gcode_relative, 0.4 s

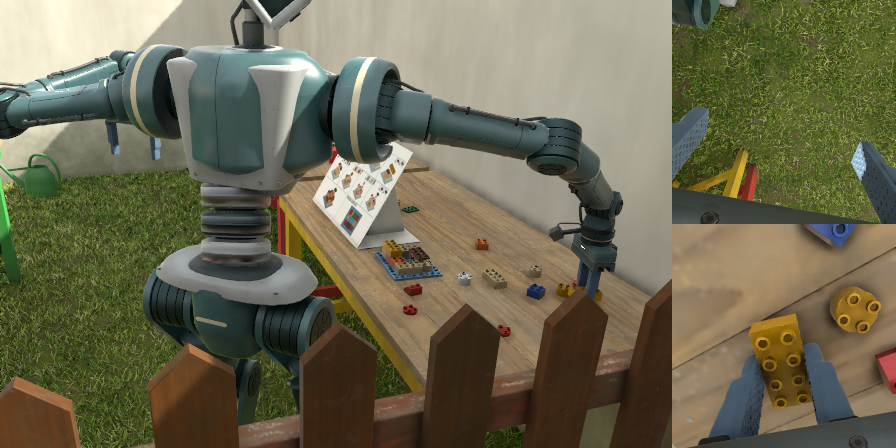R 374 -637 43, 1 -1 -100, 91 41 1, 31. L 199 431 283, 0 0 -100, -1 100 0, 110. Base. Camera -900 -515 653, 87 33 -37, 36 -93 2

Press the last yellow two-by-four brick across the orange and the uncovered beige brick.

T1 G91 G1 X1.4 Y93.9 Z18.4 A0.3 B0.3 C-15.5 S0.0
